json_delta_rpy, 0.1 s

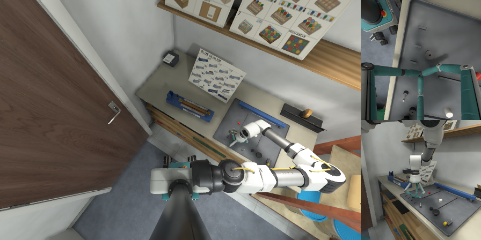R 271 -438 12, 0 -1 -100, 65 -76 1, 8, tips 0 -11 166, 9 5 168, -9 5 167. Base. Camera 39 -14 1104, 36 0 -93, -3 -100 -1

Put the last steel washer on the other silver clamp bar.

{"arm": {"position": {"x": 17.7, "y": 16.1, "z": 6.3}, "rotation": {"roll": -0.1, "pitch": 0.0, "yaw": -1.6}, "grip": 0.00}}
